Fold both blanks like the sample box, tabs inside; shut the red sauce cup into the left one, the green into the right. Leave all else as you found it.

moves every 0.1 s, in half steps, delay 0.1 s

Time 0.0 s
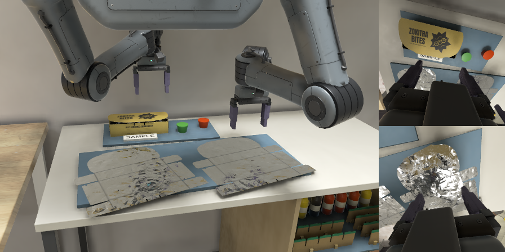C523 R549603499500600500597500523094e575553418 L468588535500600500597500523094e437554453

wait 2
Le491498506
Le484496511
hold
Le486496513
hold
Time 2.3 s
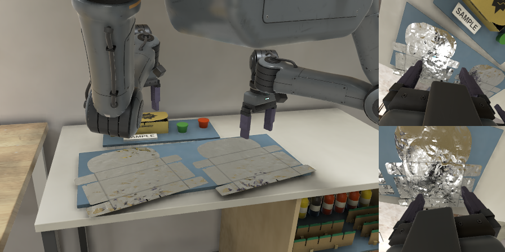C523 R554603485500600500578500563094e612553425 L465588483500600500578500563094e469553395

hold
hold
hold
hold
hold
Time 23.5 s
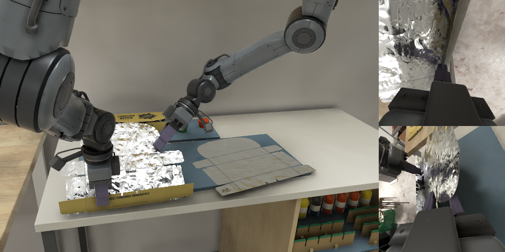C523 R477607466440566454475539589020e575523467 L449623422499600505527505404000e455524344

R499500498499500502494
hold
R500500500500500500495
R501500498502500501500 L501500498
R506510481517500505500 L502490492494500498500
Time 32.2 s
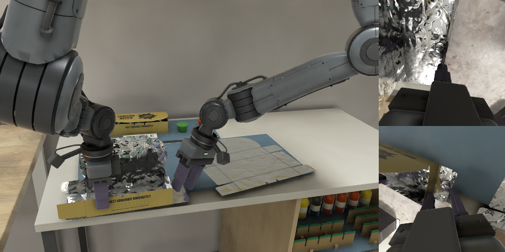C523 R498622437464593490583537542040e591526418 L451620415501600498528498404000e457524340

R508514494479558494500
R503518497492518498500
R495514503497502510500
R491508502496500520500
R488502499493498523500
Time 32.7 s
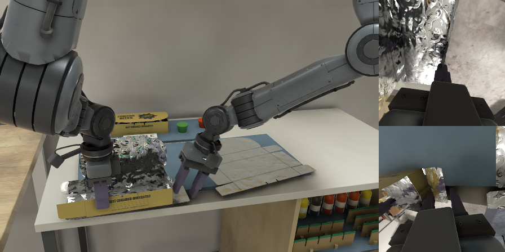C523 R498625437457590489587544524040e588525411 L451620415501600498528498404000e457524340

R484494499493498525500
R486488504493500523500
R494482505495500517500
R493474508498500514500
R490472512503500511500
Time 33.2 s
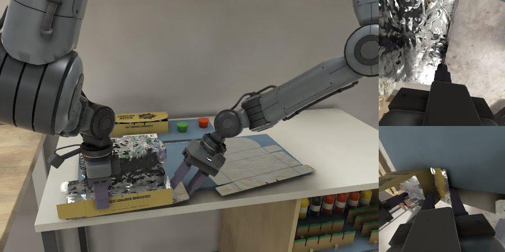C523 R494620438441579484576561522040e589525412 L451620415501600498528498404000e457524340

R486474513506500508500
R481476507508500502500
R473480498509500490500
R469488491511500478500
R468498488512502466500
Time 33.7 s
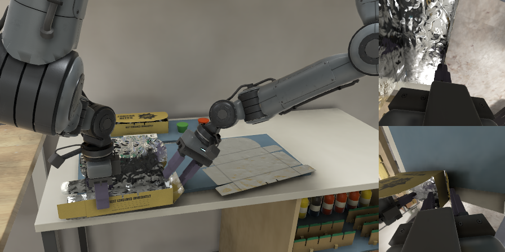C523 R489615438445583490579555526040e588524409 L451620415501600498528498404000e457524340

R472506490513504456500
R483514493514504452500
R499518498514504452476
R517518505513504456500
R526514510511504462460
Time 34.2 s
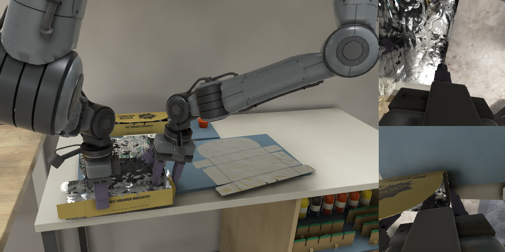C523 R486619437484599503595514528040e575528418 L451620415501600498528498404000e457524340

R521508508507502475500
R507502504
hold
L498500499
R502502501
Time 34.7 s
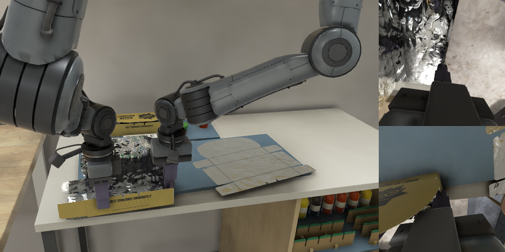C523 R489620438496600506596503527001e571528423 L451620415500600498527498404000e457524340

L496500499500500500540
R501504498501500496500 L496500499500500500540
R501508498503500490500 L496500499500500500540
R499508498500500492500 L498500499500500500540
L498500499500500500540
L501500498500500500540
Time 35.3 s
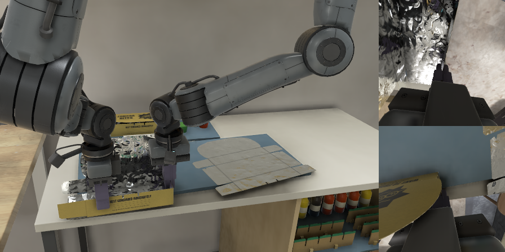C523 R489620438500600508596498527001e568528424 L451620415500600498527498404019e457524340

L499498498500500500540
L498498499500500500540
R501506498501500498500 L498500499500500500539
hold
hold
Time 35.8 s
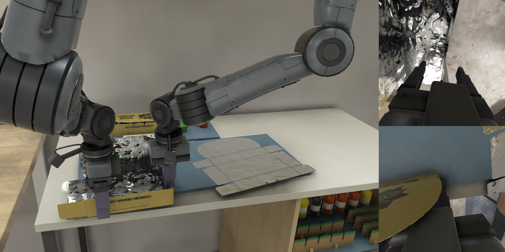C523 R489620438500600508596498527001e568528424 L451620415501600498527498404091e457524340

hold
L463504499504486493500
L426508497508474486500
L411508497509470484500
L413510497509470484500
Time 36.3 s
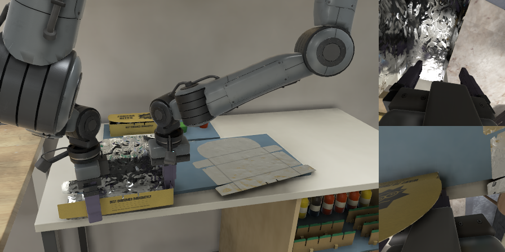C523 R489620438500600508596498527001e568528424 L440621415507600503539500408094e455524343

L413510497509470484500
L418508501508472486500
L444504527507482492500
L477500550502500499500
L508500550499538502500
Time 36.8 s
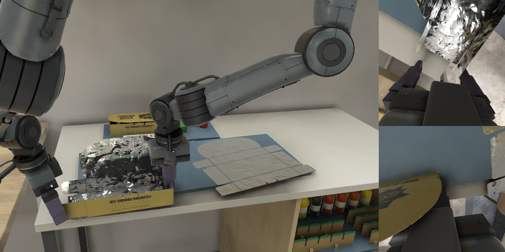C523 R489620438500600508596498527001e568528424 L421624418517598513558500419094e447522354

L525500528499568502460
L523498492500550500460
L517500463498518499460
L511502464
L509500484
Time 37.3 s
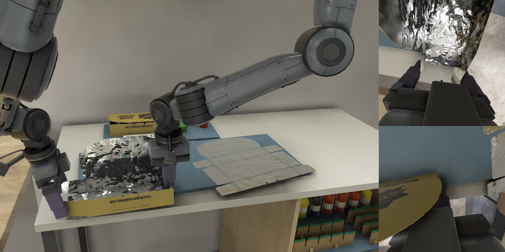C523 R489620438500600508596498527001e568528424 L426624419520598505527500404093e444521355

L507500496500500500460
L512500501500500500468
L519502508
L522504511
L526502512501500496500e517508505
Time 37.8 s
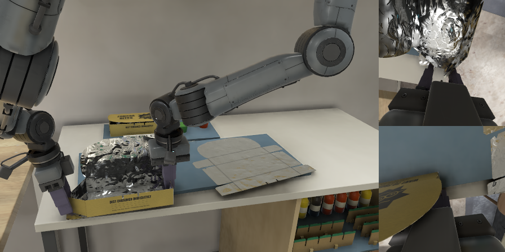C523 R489620438500600508596498527001e568528424 L430624419520598506527500404040e446522354

L526498510500494492500e519508508
L515496506495466488500
L498494501486434483500
L491492495477412479500
L490490493473402478500
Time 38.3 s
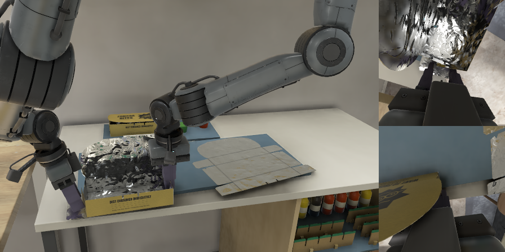C523 R489620438500600508596498527001e568528424 L433623421528596508558489419040e450524358

L493494489468398480500
L495496490466398482500
L497500491465398483500e532508518
L494506486464406487500e535510515
L497514489477442493500
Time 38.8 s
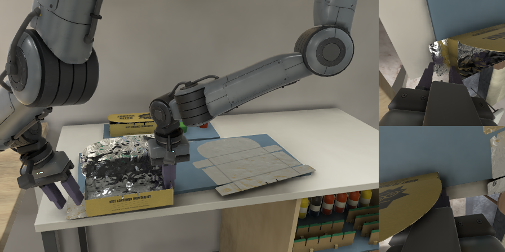C523 R489620438500600508597498526001e568528424 L431622418536593511593463507040e458526363

L499518496492480498500
L502514499500498492500
L505508504505502483500
L508500509507502477500
L512496508507500475500
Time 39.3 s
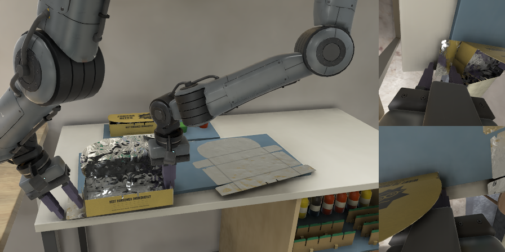C523 R489620438500600508597498526001e568528424 L432625418545589513585454524040e451523368

L508488509507500477500
L504480507506500481500
L504474514506500487500
R501506498 L504472516507502492500
L506474514507502496500
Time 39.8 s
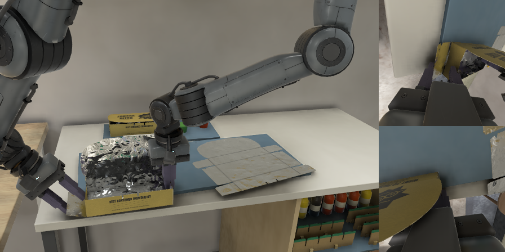C523 R489620438500600508597498526001e568528424 L434620421559579518576438521040e441517374

L509476513508500502500
L520482510502498513500
L529488507498498522500
L534498504493498531500
L529508502490498541500
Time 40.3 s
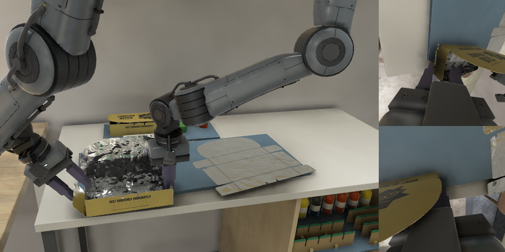C523 R489620438500600508597498526001e568528424 L438615424549585520583447520040e460526366

L518514503488496547500
L505516504488496547476
L490516499489496545500
L475514493490498541460
L478510491492498527500
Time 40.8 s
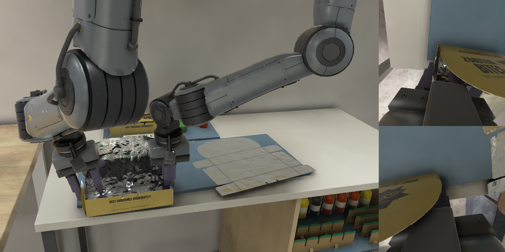C523 R489620438500600508597498526001e568528424 L440619424510599510596488526040e470528348

hold
hold
hold
hold
L498500499500500500500
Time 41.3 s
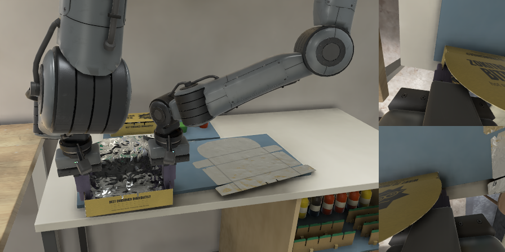C523 R489620438500600508596498526001e568528424 L438620424502600507596496527001e469528346

hold
hold
R498504514500498500500 L494500513499498502500
R493500531499498504500 L491500531498498506500
R486500561 L484500560
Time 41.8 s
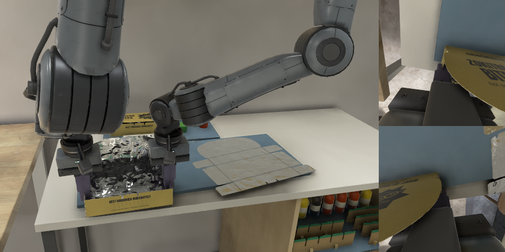C523 R488620439499600507596499527001e568528424 L438620425499600507596499527001e467528348

R482500576 L480500575
R483502570 L480500569
R490504547 L488504547502500501500
R500512513501500498500 L498512514501500502500
R504520495501500496500 L502520494
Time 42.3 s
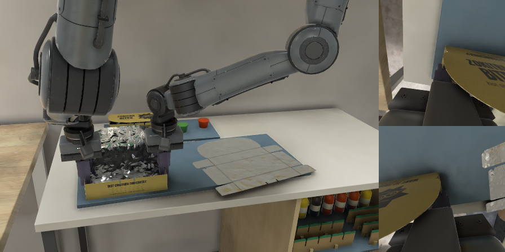C523 R484620455498600507596500527001e563528429 L433620441498600507596500527001e463527361

R505520489 L503520488499500502500
R505520489
hold
hold
hold
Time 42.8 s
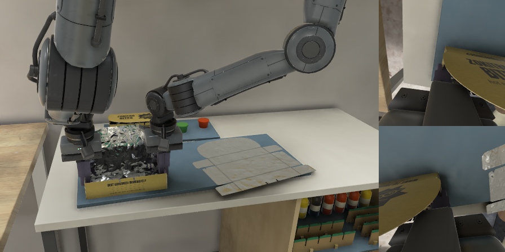C523 R484621455499600508596499527001e562528429 L433620441497600507596501527001e462527361

R505518491 L503518488
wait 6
L503520488
R505520491
hold
hold
hold
hold
hold
L503522488
R505522491
hold
hold
hold
hold
R504510495500500500500 L502510492
R502502499499500502521 L501500496501500498521
R502498501 L501498498
hold
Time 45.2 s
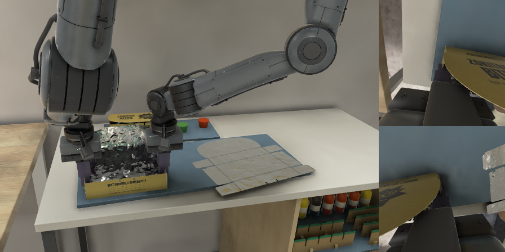C523 R484620455498600507596500527002e563528429 L434620440498600507596500527001e463528361

hold
hold
hold
hold
hold
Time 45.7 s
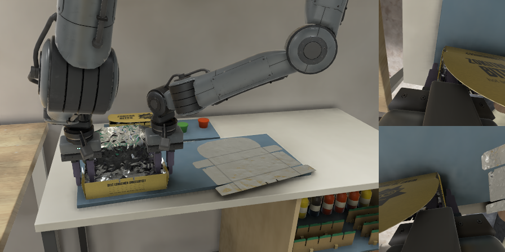C523 R484620455498600507596500527022e563528429 L433620441498600507596500527022e463527361

R500496500 L500496500
R502468501 L498468499
R504440499502494499497 L501438496500502500528
R506442487511462497500 L519432477498516499500
R509458476520430495500 L545440459496532501500
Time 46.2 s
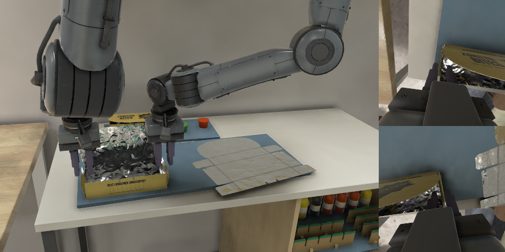C523 R484610454498599511592498538022e569529433 L435609439498600507598500522022e467528356

R516472475525416493500 L577466473496540501500
R523480486525414493500 L600492500496540499500
R529490507525414493500 L608502515496538499500
R535498517525414493500e542478598 L610504516496536501500
R536504525524414495500e540470599 L609504513496536501500
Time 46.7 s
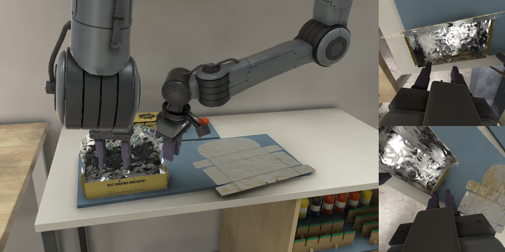C523 R491605452487595530535477591019e580526458 L461605437499600503599501485050e471529351

R539506530524414495500e537462594 L606502515496536499500
R539506530524414495500e529456592 L608502515496536499500
R539506530524414495500e522452588 L599502512496534499500
R539506530524414495500 L560502507498520499500
R540506528524414495500 L520502504500506500500
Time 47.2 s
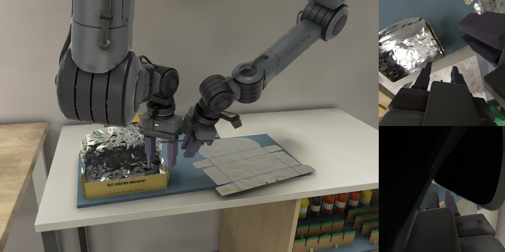C523 R503607461463587531451453573019e588514483 L487605441500600500590500457050e472529357

R537506530526416495500
R537506530524422495500 L500500500
R524504518514450496500
hold
hold
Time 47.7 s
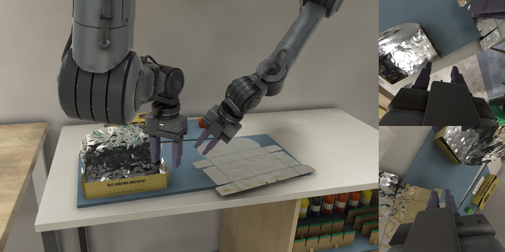C523 R510607466452585523423447536019e591504495 L487605441500600501590500457050e472529357

hold
B500500499
B500499493
R500500500 B499498482
B497497470
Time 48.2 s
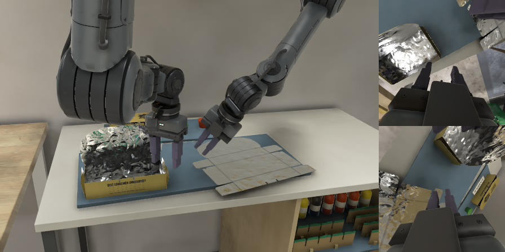C523 R511607467453585524425447539019e594504493 L488605442500600501589500455050e471529358

B495495458
B494494447
B493493439
B493493433
B492492428
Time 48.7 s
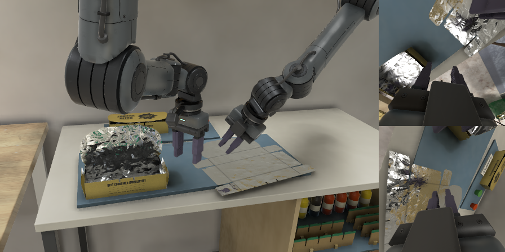C523 R536607469460585535436447556019e619504478 L507605451500600501576500435050e471529372

B492492425
B492492425
B492492427
B492493432
B493493439
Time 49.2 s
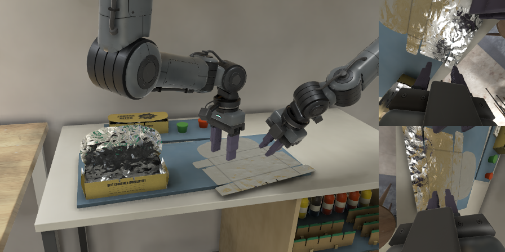C523 R562607465470585544452447570019e647504450 L529605455500600501557500418050e475529389

B494494447
B495495456
B497497467
B498498480
B499499492
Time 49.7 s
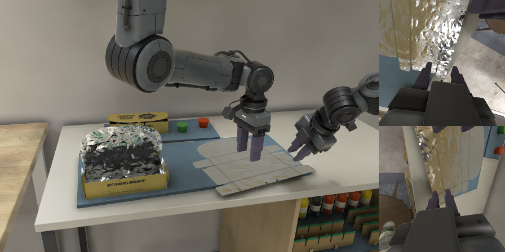C523 R577607460477585548463447576019e658504432 L543605454500600501544500410050e479529398

hold
hold
hold
Le496498517
Le492496533
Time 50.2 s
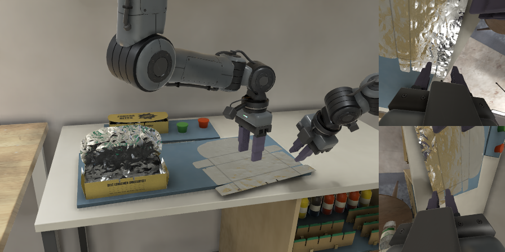C523 R577607460477585548463447577019e658504432 L543605454500600500544500410050e479528399

Le491494542
Le490492545
L500500500e490490549
Le488486555
Le487484559
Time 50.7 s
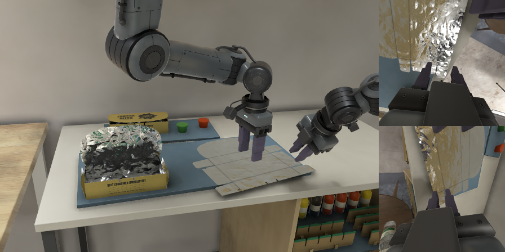C523 R577607460477585548463447576019e658504432 L543605454500600501544501410050e475526412

Le488480561
Le490476565
Le491478553
hold
hold
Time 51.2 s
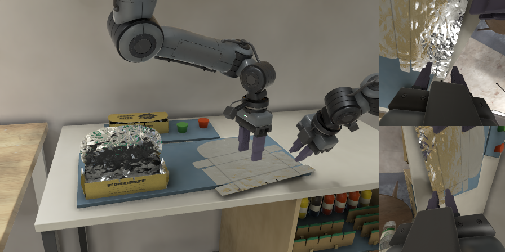C523 R577607460477585548463447576019e658504432 L543605455500600501544501410050e472521426

hold
L500500500
hold
Re504506483
Re509516459
Re512520443
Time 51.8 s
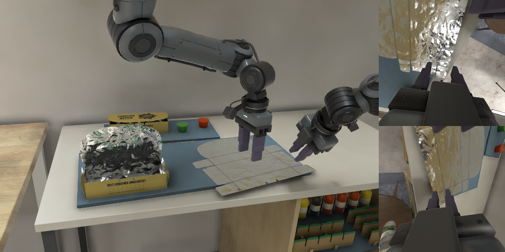C523 R577607460477585548463447577019e659505428 L543605454500600500544500410050e472521426

R499500498e508520441
Re505518442
Re503518443
Re498518442
Re496518441
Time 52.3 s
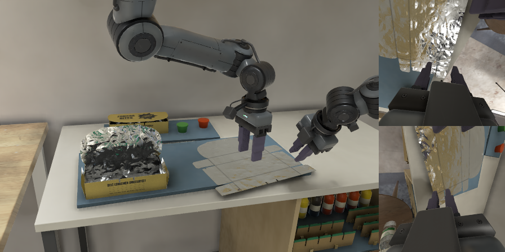C523 R577607460477585548463447577019e660511411 L543605454500600500544500410050e472521426

Re491518441
Re489518440
Re485516441
Re480516441
Re475516439
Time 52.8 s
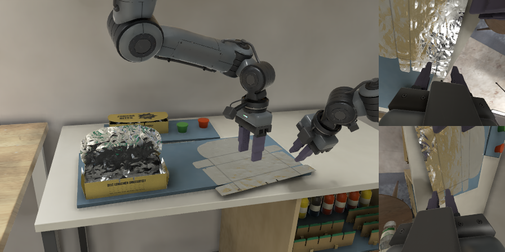C523 R577607460477585548463447577019e657515395 L543605454500600500544500410050e472521426

Re472514440
Re476510451
hold
hold
R501504502 L500504504
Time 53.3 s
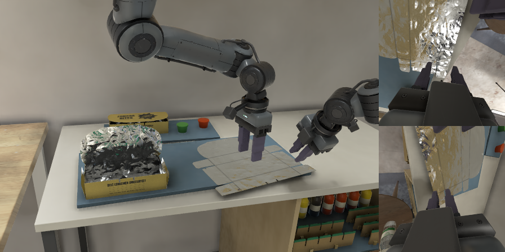C523 R577607460477585548463447577019e652517386 L543605454500600500544500410050e472521426

R501528502 L493524520
R499554503 L488546539
R498566505 L484554552500502500500
R500562504500502500500 L485554554
R501536502 L484554552
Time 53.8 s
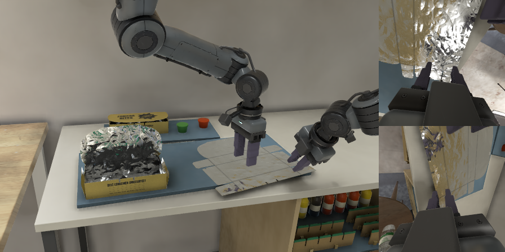C523 R577621461478585548464447577019e645521388 L540617465500600500543500410050e475519432

R500514500 L486554545
R499516503 L492542529500502500500
R498524505 L497530510
R492516512
R490502519 L497508499
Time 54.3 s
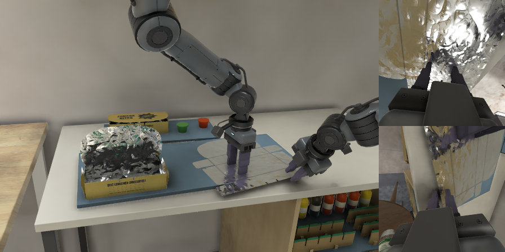C523 R576626462478585548464447577019e642523390 L538626471500600500542500409050e481517435

R494486517
R497472510
R495468515
R492474518498500501500
R488482524488500496500
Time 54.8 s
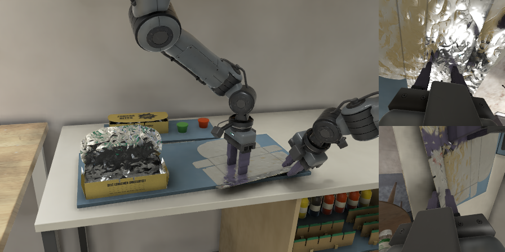C523 R574621466478585548464447577019e643522391 L538626471500600500542500409050e481517435

R488490529476500488500
R488496524459500480500
R496500512449500475481
R500498504465500482500
R501500497486500493500
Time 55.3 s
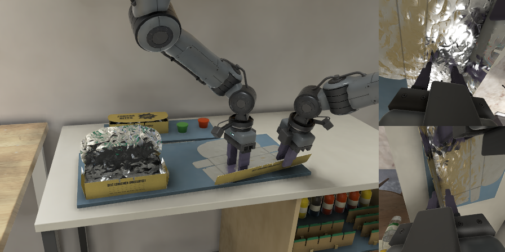C523 R572619471492598518458481589019e631526402 L538626471500600500542500409050e481517435

hold
hold
hold
R499498503496500500500 L498504496
R504500505477504492500 L498480496
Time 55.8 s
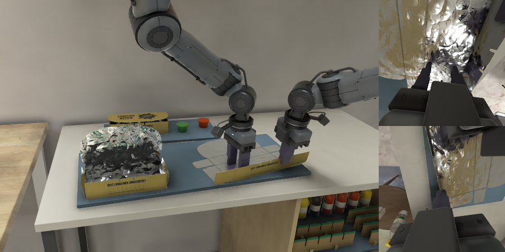C523 R572619471493599516458483589000e630527402 L538626471500600500542500409050e481517435

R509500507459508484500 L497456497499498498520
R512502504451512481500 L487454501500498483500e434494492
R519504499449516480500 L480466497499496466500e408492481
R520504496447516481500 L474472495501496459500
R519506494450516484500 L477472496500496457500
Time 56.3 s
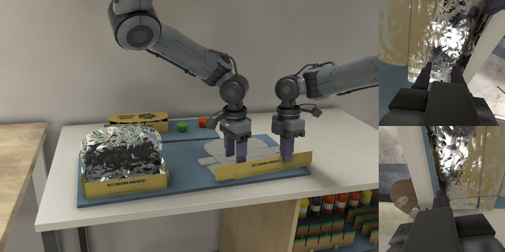C523 R575619472508597476468525591000e606526419 L535617471517599500544493410055e463516431

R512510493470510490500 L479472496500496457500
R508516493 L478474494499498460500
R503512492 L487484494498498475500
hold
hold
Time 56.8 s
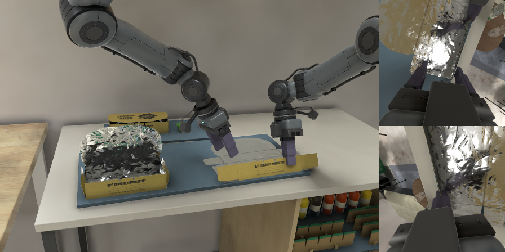C523 R577621471512590458475544587000e602522428 L530610470546589501542479412070e450514424

hold
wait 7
R501508497
R502514495
R502514495
hold
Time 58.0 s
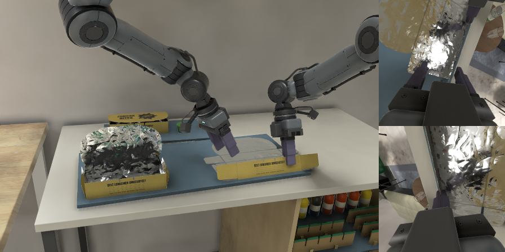C523 R577621471512590457475544586000e602522429 L530611470546589501542479412070e450514424

R502514495502500499500
L501500497
hold
hold
hold
